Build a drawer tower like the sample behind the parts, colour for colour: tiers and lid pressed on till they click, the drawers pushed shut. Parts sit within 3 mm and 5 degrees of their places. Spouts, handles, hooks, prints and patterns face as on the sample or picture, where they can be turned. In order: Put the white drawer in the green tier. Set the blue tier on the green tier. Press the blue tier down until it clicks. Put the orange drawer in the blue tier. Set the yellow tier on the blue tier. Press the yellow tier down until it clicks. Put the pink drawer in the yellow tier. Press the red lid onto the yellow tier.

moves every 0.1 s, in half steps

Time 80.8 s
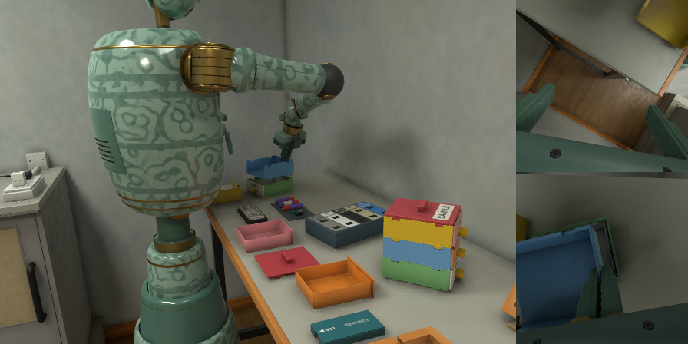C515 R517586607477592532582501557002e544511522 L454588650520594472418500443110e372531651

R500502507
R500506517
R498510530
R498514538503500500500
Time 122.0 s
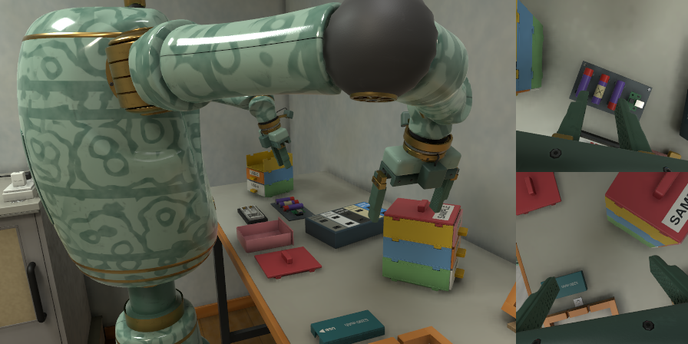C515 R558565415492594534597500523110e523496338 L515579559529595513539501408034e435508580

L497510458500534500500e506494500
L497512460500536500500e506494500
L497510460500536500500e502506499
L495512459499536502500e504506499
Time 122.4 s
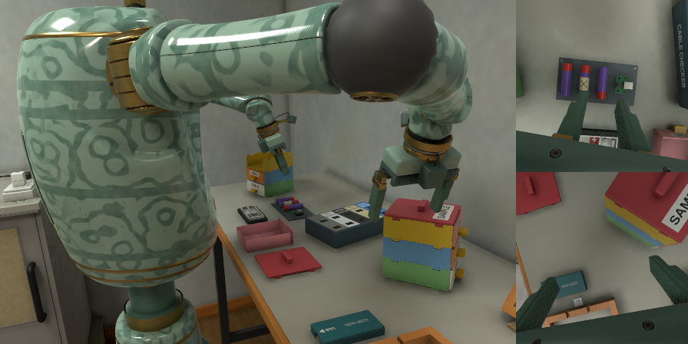C515 R558565415492594534597500523110e523496338 L515582550531595505513501401034e436508580

L497512460499536502500
L497510460500534500500
L495512457498534499500
L495512457500536500500
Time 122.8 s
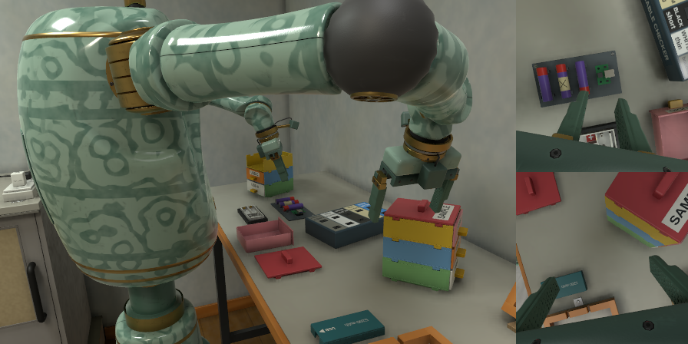C515 R558565415492594534597500523110e523496338 L514584541531595496487501401034e438510580

L497510460500536500500
L494510461500534500500
L495512459500536500500
L495512459500536500500
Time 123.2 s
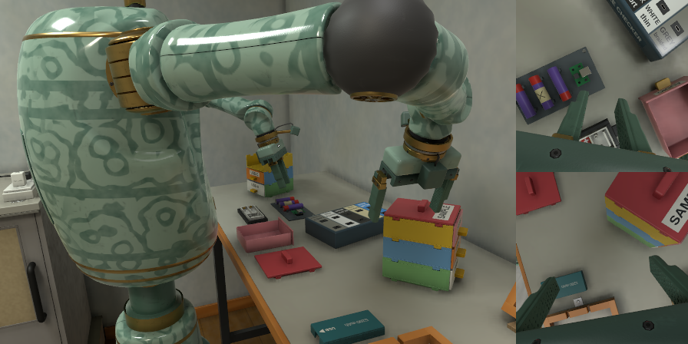C515 R558565415492594534597500523110e523496338 L513587532529595488460501408034e442511579

L495512459500534500500
L495510459500536500500
L495510459500536500500
L495512459500534500500
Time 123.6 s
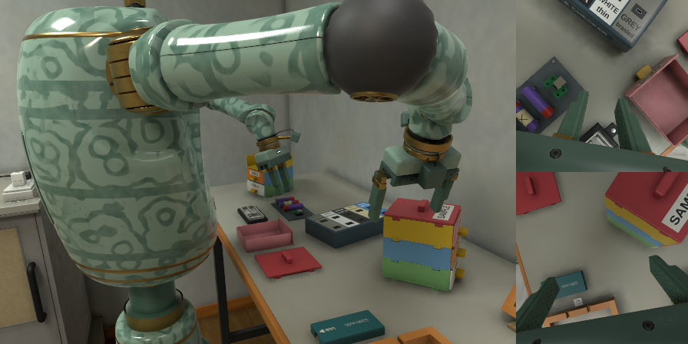C515 R558565415492594534597500523110e523496338 L512589524525595481437501422034e446513578

L492512461500534500500
L493512459499536502500
L494512461500536500500
L494510461500534500500
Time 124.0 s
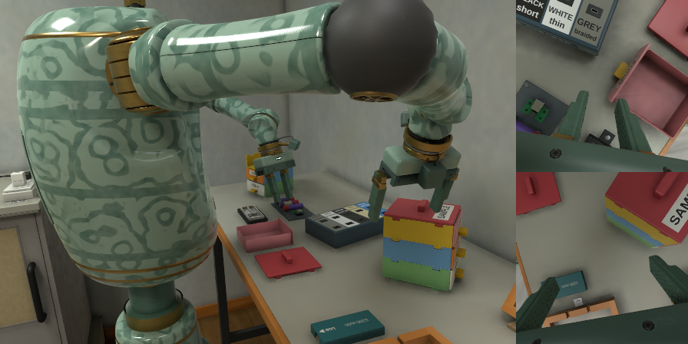C515 R558565415492594534597500523110e523496338 L511592515518595475419501442034e452514576

L494510461500534500500e535500487
L494510463500534500500
L494508467500530500500
L495508474500524500500
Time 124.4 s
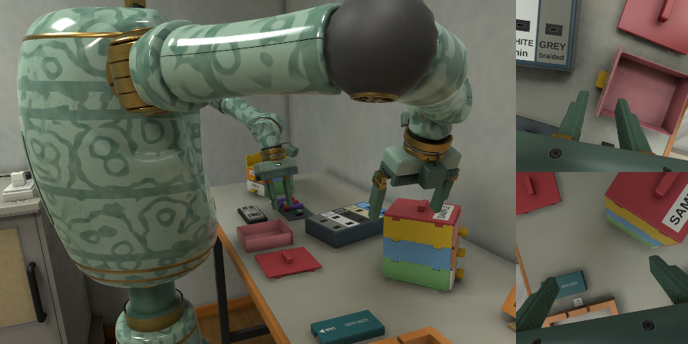C515 R559565415492594534597500523110e523496338 L509595507512595472407501464034e459515573

L497504482500516500500
L497502489500510500500
hold
hold
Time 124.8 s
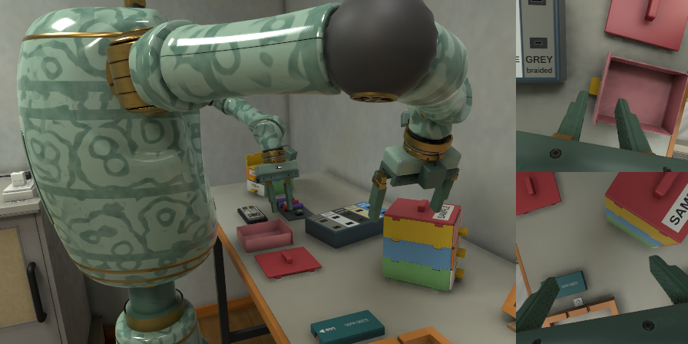C515 R558565415492594534597500523110e523496338 L509595504509595471404501472034e461515572

hold
L501508498
L502518494499500502500
L500532492
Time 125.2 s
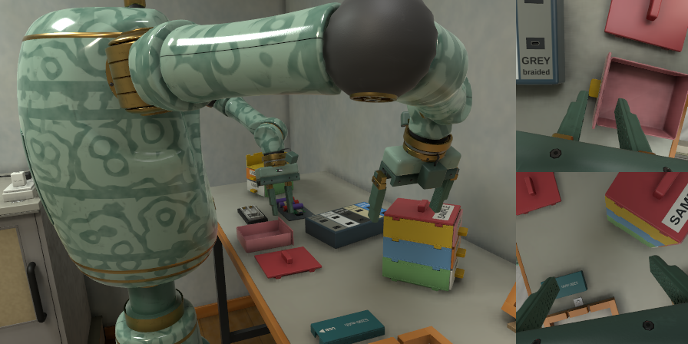C515 R558565415492594534597500523110e523496338 L509598503508595471404500472034e462516571

L501540490499500502500
L502540492
L502534494
L499524496
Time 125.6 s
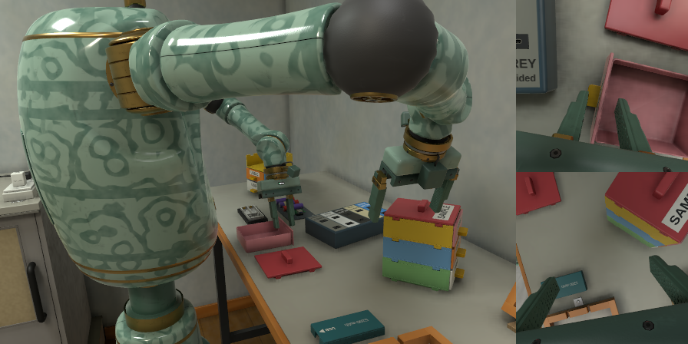C515 R558565415492594534597500523110e523496338 L509607502507595470404499472034e464521568

L501514498
L501506498
hold
hold
hold
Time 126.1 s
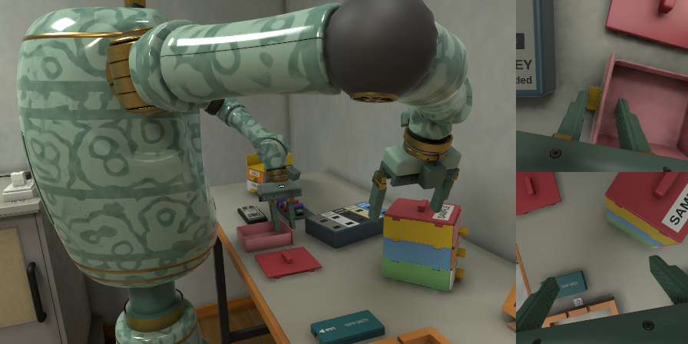C515 R558565415492594534597500523110e523496338 L510608501508595470404499472034e464523568

L498500499500500500467
hold
hold
hold
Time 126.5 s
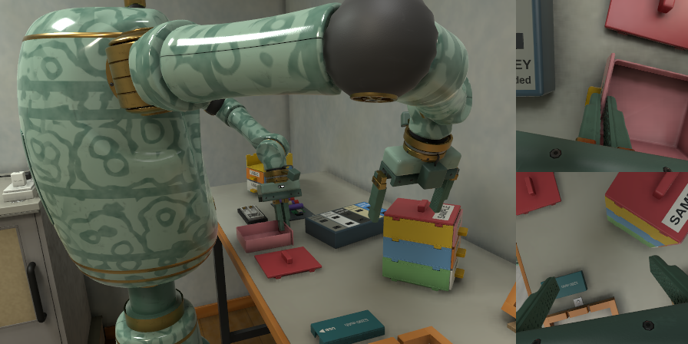C515 R558565415492594534597500523110e523496338 L509608501508595470404499472006e464523568

L500496500
L499490502
L499480504500498500500
L498470506500494500500
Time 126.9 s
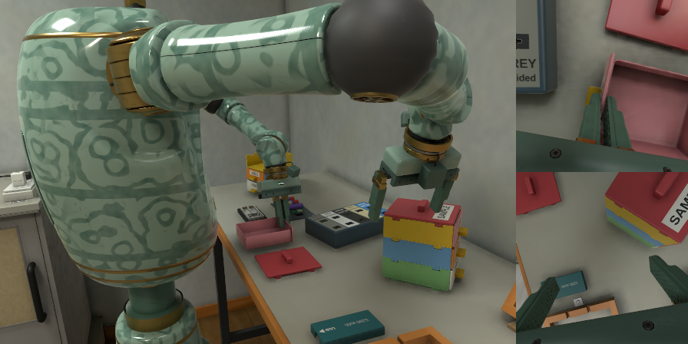C515 R558565415492594534597500523110e523496338 L509605502508595471404499471006e464521568

L499462510500486500500
L500456516500480500500
L499456525500474500500
L498458531500468500500
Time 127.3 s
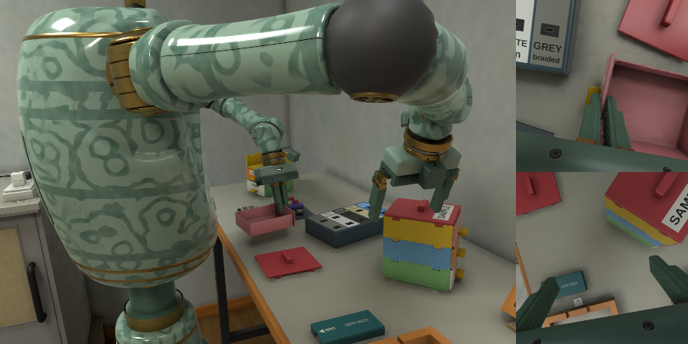C515 R558565415492594534597500523110e523496338 L510596506513595473411500455006e459517572

L497462532499464502500
L499468533499464502500
L499474533500464500500
L497480532500464500500
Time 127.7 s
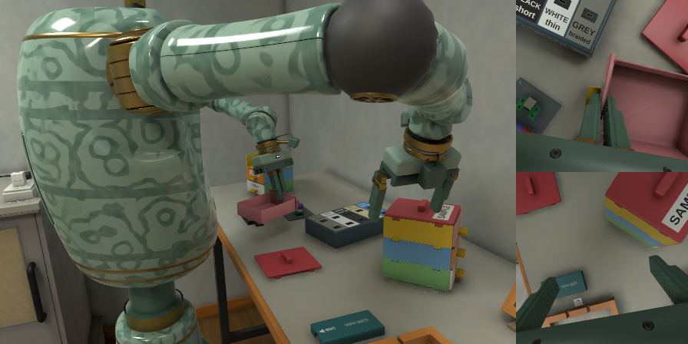C515 R559565415492594534597500523110e523496338 L509589514520595477426499432006e452514576

L497484534500464500500
L499486535500464500500
L499486535500464500500
L497486534500464500500e477486508
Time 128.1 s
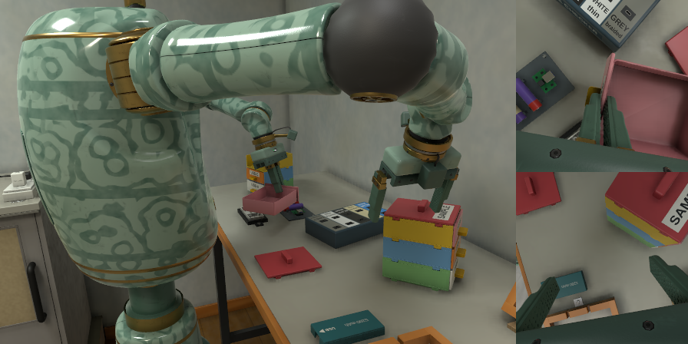C515 R558565415492594534597500523110e523496338 L509586521525595483448499415006e446513578

L497484534500464500500
L497484534500464500500
L497486534500464500500
L497486534500464500500
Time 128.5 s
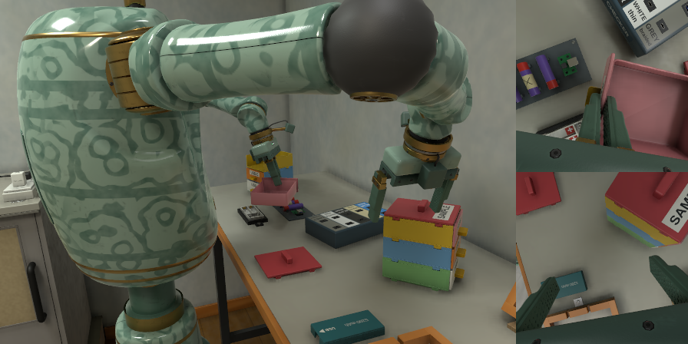C515 R558565415492594534597500523110e523496338 L509583529529595491473499404006e441511579

L497486534502464501500
L497486534502462501500
L497486534500464500500
L495486534500464500500
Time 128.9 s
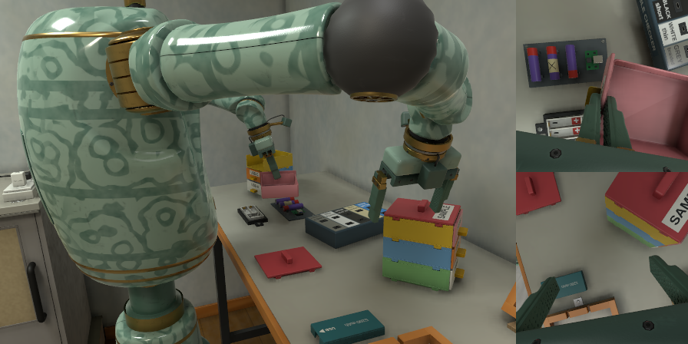C515 R558565415492594534597500523110e523496338 L508580536530595500501499400006e437509580

L494486536500464500500
L496486536500464500500
L497486534500464500500
L495484534500464500500
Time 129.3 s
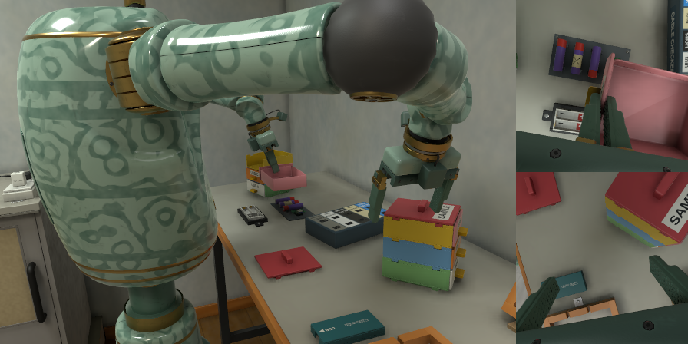C515 R558565415492594534597500523110e523496338 L507577544529595508528500404006e434508580

L495484534500464500500
L495486534500464500500
L494486536502464501500
L494484536502462501500
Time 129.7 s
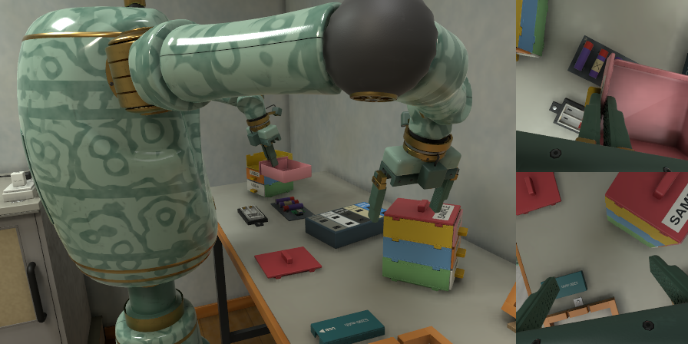C515 R558565415492594534597500523110e523496338 L506574552525595516554500416006e432507581

L495484534500462500500
L495486534500464500500
L495486534500464500500
L493486533500464500500
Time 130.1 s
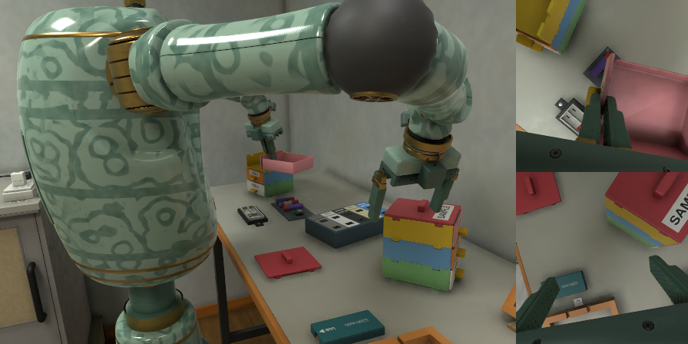C515 R558565415492594534597500523110e523496338 L505571559520595523575500434006e432506581

L493486533500464500500
L493486533500464500500e502488501
L495484534500464500500
L493484533500464500500
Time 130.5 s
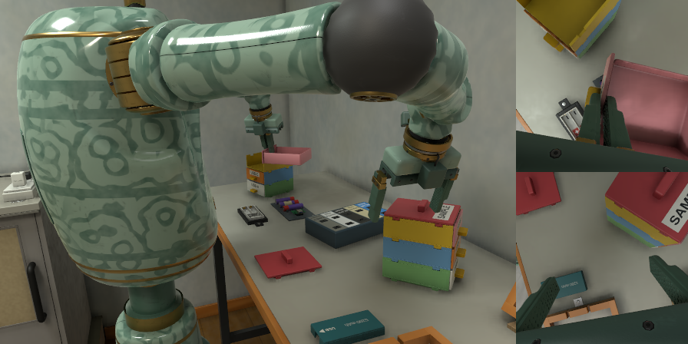C515 R558565415492594534597500523110e523496338 L504568567513595527590500457006e431504581

L493486533500464500500
L493486533502464501500
L493488531502464501500
L493488531500464500500
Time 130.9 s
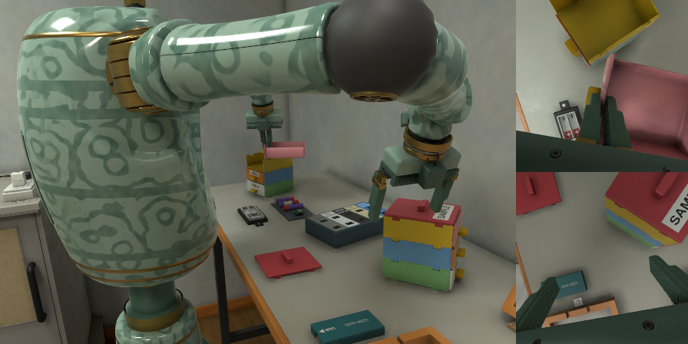C515 R558565415492594534597500523110e523496338 L502566574504595530599501484006e432504581

L493488533500464500500
L493488533500464500500
L493490531500464500500
L493490531500464500500
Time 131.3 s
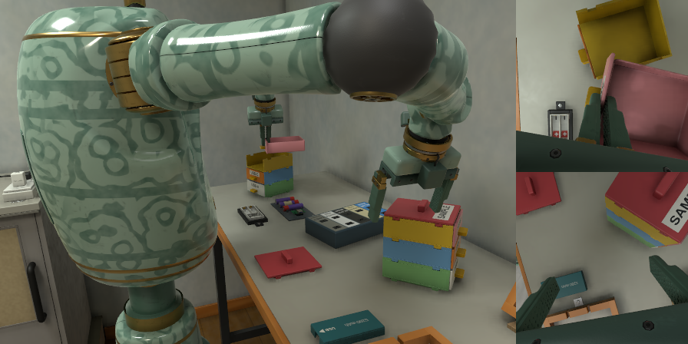C515 R558565415492594534597500523110e523496338 L501563581496595530599501511006e433503581

L493490531502464501500
L493488531502464501500
L493488531500464500500
L494488529500464500500
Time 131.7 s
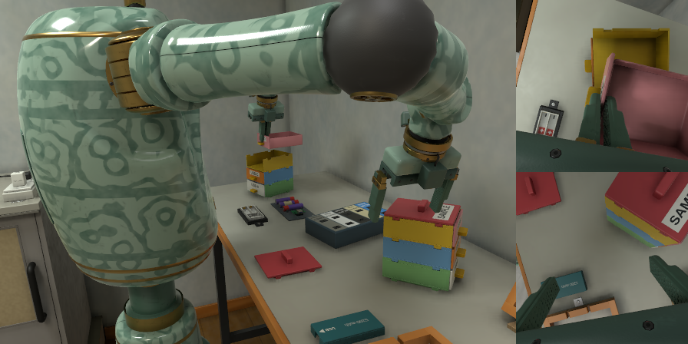C515 R558565415492594534597500523110e523496338 L500561589487595528592501538006e435503581

L493490527500466500500
L494492523500472500500
L495494517502480501500
L497494512502486501500
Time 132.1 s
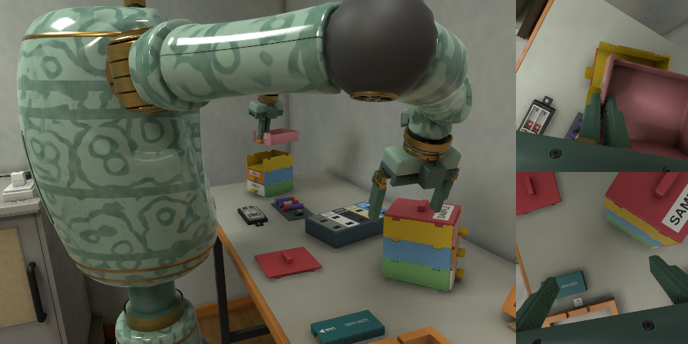C515 R558565415492594534597500523110e523496338 L499560593481595526583501555006e437503581

L498496506
L499498502501498498500
hold
hold
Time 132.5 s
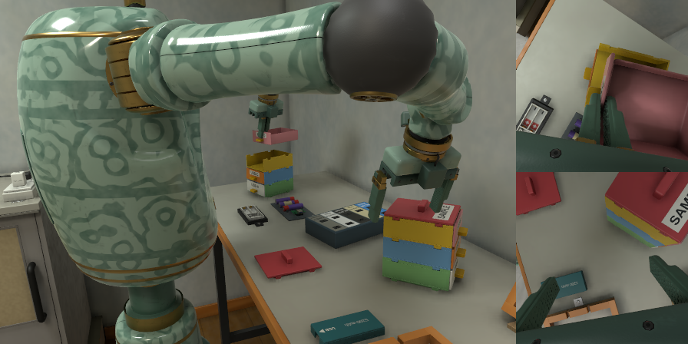C515 R558565415492594534597500523110e523496338 L499559594482595526582501557006e437503581

L492504500503500503500
L481512501507500504500
L466522503511500507500
L454528502516500511500
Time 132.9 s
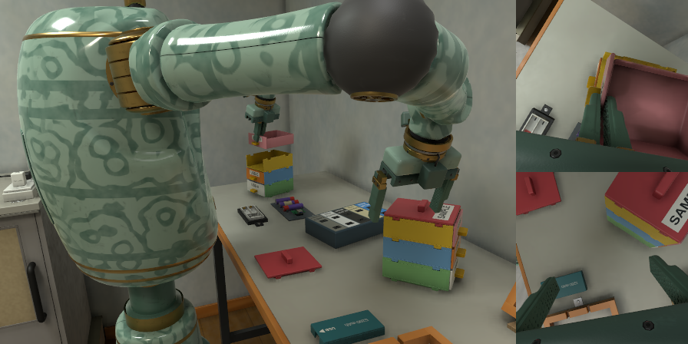C515 R559565415492594534597500523110e523496338 L493563594477592531582501557006e435503581

L456530502516500511500
L465528501512500508500
L477520500507500504500
L492512500
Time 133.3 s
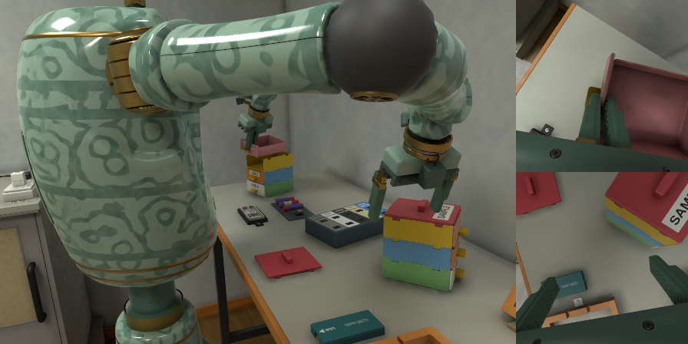C515 R558565415492594534597500523110e523496338 L487568594473588539582500557006e431504581

L496512499
L500516500
L501514498
L501512496
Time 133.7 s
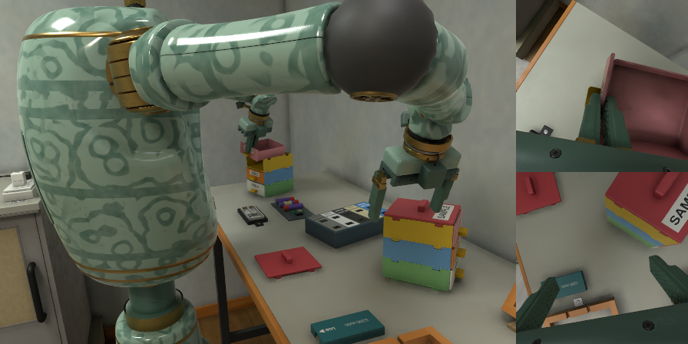C515 R558565415492594534597500523110e523496338 L487572594473588539582500557006e432506581

L504510495498500499500
L504508495495500496500
L501512498490500491500
L498520501485500488500
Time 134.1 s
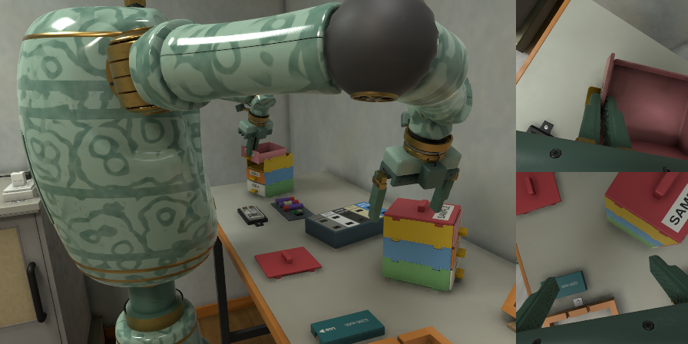C515 R559565415492594534597500523110e523496338 L487575593477591533582500557006e431506581

L497526503484500489500
L497530503488500490500
L499530502493500494500
L501526504497500497500
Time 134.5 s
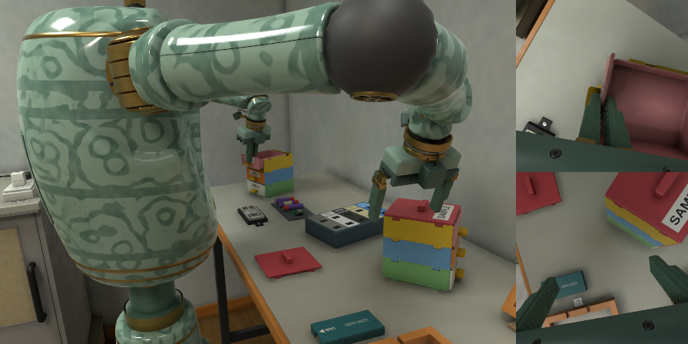C515 R558565415492594534597500523110e523496338 L487581594482595526582500557006e428508581

L507516506
L511508507
L512504509
L512500509
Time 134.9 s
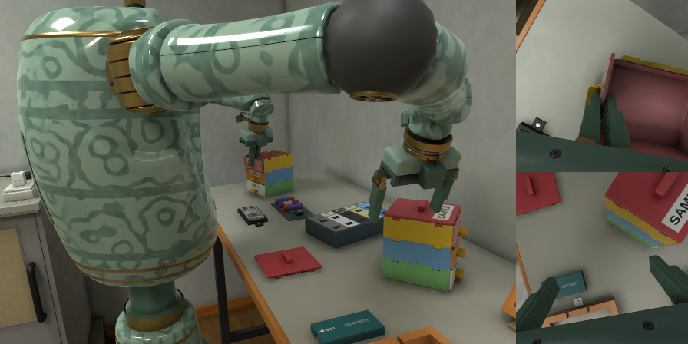C515 R558565415492594534597500523110e523496338 L489583596482595526582500557006e430509581

L512498508
L509500507
L503500503
hold
hold
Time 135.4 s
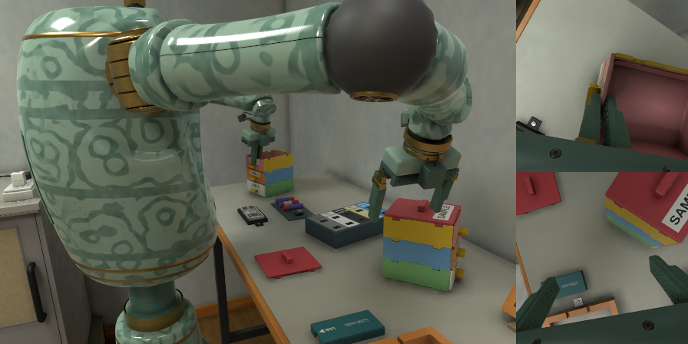C515 R558565415492594534597500523110e523496338 L491583597482595526582500557006e432509580

hold
L500500500500500500528
hold
hold
hold
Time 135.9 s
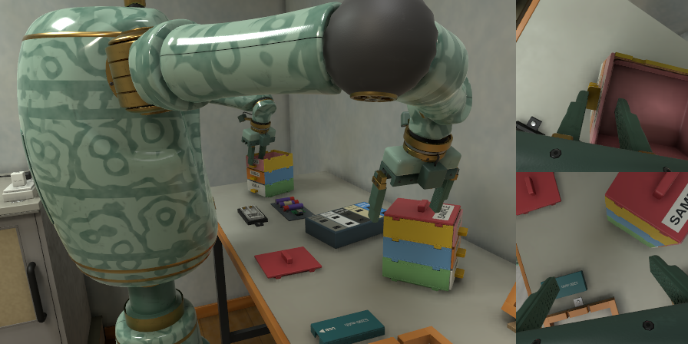C515 R558565415492594534597500523110e523496338 L491583597482595526582500557034e432509580

L500498500
L500492500
L498486499
L499476496500502500500
